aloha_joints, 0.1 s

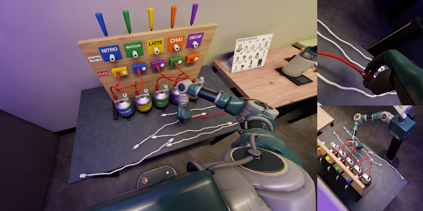R joints 40 55 -58 96 89 -104 -142, 378 -256 100, 5 12 -99, -100 8 -4, 12, tips 15 33 124, 24 60 126, 7 60 125, -10 43 56, -22 42 51. Torso joints 730. Base. Head -16 56. Camera 121 -25 719, 53 -15 -83, -28 -96 0
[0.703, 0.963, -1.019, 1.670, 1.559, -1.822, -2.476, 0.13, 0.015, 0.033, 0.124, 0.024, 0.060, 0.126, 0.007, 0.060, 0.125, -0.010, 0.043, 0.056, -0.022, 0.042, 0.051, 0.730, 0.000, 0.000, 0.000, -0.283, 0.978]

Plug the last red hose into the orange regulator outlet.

[0.728, 1.038, -0.953, 1.789, 1.592, -1.802, -2.270, 0.00, 0.017, 0.055, 0.116, 0.022, 0.050, 0.122, 0.006, 0.050, 0.121, -0.010, 0.043, 0.056, -0.021, 0.041, 0.051, 0.730, 0.000, 0.000, 0.000, -0.283, 0.977]
